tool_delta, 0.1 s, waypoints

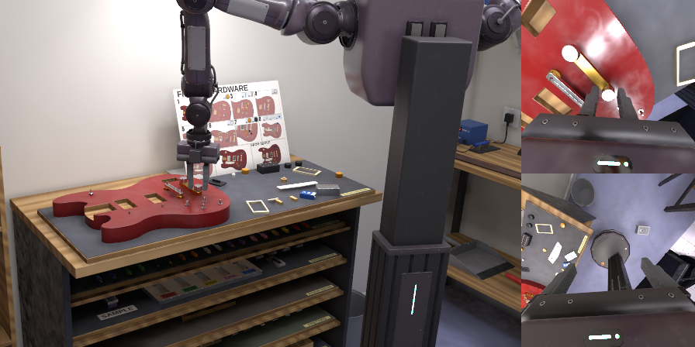R 508 275 1914, -1 100 0, 94 0 -33, 110. L -144 626 1701, 1 100 -1, 99 -1 -14, 31. Base. Camera 714, 2 32 95, 100 -5 0

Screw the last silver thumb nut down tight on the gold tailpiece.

R500500500 L500500499500501425500 B501500500
